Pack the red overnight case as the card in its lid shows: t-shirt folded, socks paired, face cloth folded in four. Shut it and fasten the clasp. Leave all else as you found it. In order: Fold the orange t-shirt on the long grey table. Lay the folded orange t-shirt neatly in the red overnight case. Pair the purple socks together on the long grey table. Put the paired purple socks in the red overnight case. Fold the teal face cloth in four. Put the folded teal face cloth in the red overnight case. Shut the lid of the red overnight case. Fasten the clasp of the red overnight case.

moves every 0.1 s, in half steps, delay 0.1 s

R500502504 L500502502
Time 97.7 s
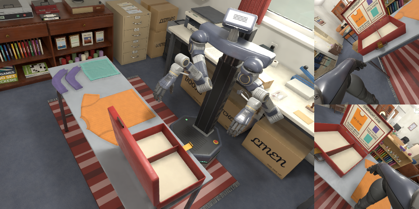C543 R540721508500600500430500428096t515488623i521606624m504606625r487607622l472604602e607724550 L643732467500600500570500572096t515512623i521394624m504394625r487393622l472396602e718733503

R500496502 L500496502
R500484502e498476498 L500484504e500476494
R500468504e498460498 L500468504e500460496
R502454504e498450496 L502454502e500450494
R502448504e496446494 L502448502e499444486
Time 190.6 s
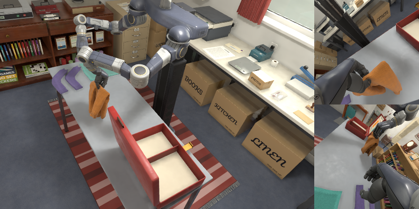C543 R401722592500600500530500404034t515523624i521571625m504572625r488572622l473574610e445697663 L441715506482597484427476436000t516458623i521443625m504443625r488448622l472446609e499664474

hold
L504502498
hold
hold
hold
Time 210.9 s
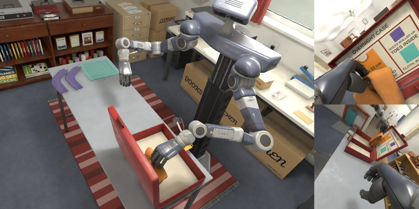C543 R479722532500600500529500404034t515523624i521571625m504572625r488572622l473574610e523697603 L526717390468593480579538548000t515458622i521443625m504443625r488448622l472446609e642691410

L511520509
L515520509
L517520511e514502507
L523518516502500498500e516500507
L527520516502500496500e519502509
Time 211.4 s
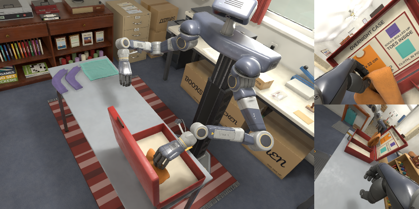C543 R479721532500600500529500404034t515523624i521571625m504572625r488572622l473574610e523697603 L530722393468593481579537549000t515458622i521443625m504443625r488448622l472446609e646694413

L533520520502500496500e523502512
L536518523502500496500
L540516523502500494500
L542516525504500494500
L544514527504500494500
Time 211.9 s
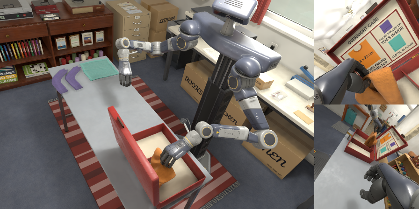C543 R479722532500600500529500404034t515523624i521571625m504572625r488572622l473574610e523697603 L540727399472595483581532550000t515458622i521443625m504443625r488448622l472446609e655695418

L546514527505500492500
L546516527505500490500
L546520527507500488500e530480506
L546526527507500488500e528478504
L544530525507500488500
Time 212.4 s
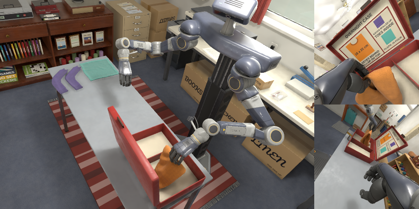C543 R479722532500600500529500404034t515523624i521571625m504572625r488572622l473574610e523697603 L553732407481597488583523551000t515458622i521443625m504443625r488448622l472446609e664692423

L540532525509500489500
L538532525509500487500
L536532523507502486500
L533534520509500485500
L529536518509500485500
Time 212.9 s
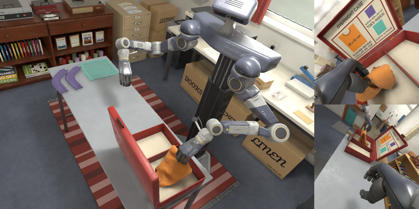C543 R479721532500600500529500404034t515523624i521571625m504572625r488572622l473574610e523697603 L563741413493600496585508552000t515458622i521443625m504443625r488448622l472446609e668690425

L525536514507500486500
L523534512507500488500
L519530511507500488500
L515528509507500488500
L513526509507500490500
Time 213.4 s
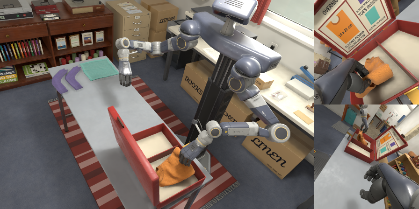C543 R479721532500600500529500404034t515523624i521571625m504572625r488572622l473574610e523697603 L569749417505600503585495552000t515458622i521443625m504443625r488448622l472446609e668689423

L512524507507500490500
L510522505505500490500
L508520505505500492500
L506520504504500494500
L506518502502500494500
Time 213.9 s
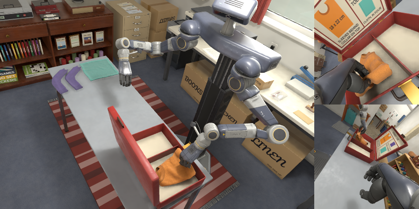C543 R479722532500600500529500404034t515523624i521571625m504572625r488572622l473574610e523697603 L571755418512599508584485552000t515458622i521444625m504443625r488448622l472446609e665689422

L506514504502500496500
L504510504502500498500
hold
hold
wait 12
L500506500
